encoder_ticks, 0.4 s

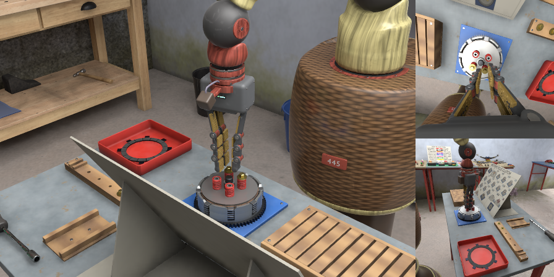R joints 17 7 39 108 0 27 155, 453 -128 101, 0 0 -100, 13 -99 0, 17. Torso joints 271. Camera 1154 331 620, -71 -51 -49, -57 82 -3
2242,2125,2491,3273,2049,2351,3815,17,271

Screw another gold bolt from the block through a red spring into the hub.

2294,2177,2461,3199,2047,2407,3377,17,271
